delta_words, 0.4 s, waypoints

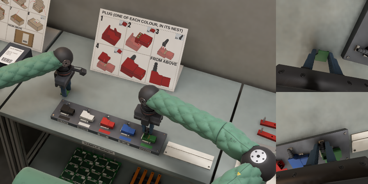R 108 1493 1190, 2 100 0, 93 -2 -37, 19. L -259 1517 1421, 0 100 0, -31 0 -95, 35. Base. Camera 1532, 3 73 69, 100 -5 0

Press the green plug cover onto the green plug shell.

R right 2 up 25 away 3 tipaway 0 L down 2 tipaway 0 close 12 B500500500
